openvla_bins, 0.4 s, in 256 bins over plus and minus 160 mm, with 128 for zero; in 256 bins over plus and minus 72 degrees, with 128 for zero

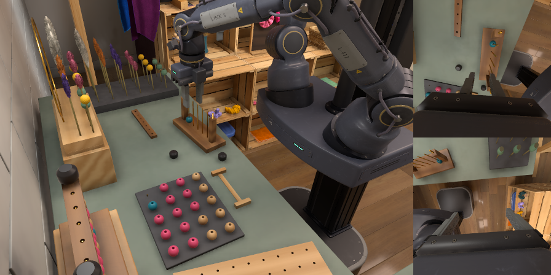R 17 -374 1101, -1 80 60, -44 -54 72, 110. L -40 -108 920, -1 80 60, 81 -35 47, 34. Base. Camera 612, 1 -80 -60

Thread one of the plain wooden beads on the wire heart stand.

128 128 128 128 128 128 255 133 194 88 128 128 128 79 128 128 128
